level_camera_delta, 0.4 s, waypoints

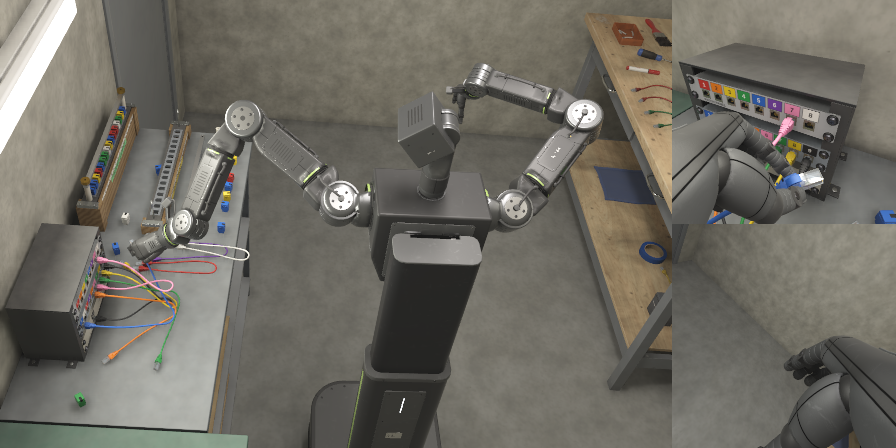R 465 1234 1714, 0 100 0, -2 0 100, 81, tips 13 -10 103, 18 89 104, 3 90 105, -11 90 102, -24 88 86. L -411 1409 1258, -43 75 50, 73 -3 68, 2, tips 14 -29 104, 14 -49 106, 5 -38 53, -8 -36 47, -19 -35 42. Base. Camera 1588, 6 71 70, 100 -8 0

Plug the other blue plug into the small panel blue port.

R500500500500500500500 L478486466500462498498t503480491i504524488m500500500r500500500l500500500 B500500500
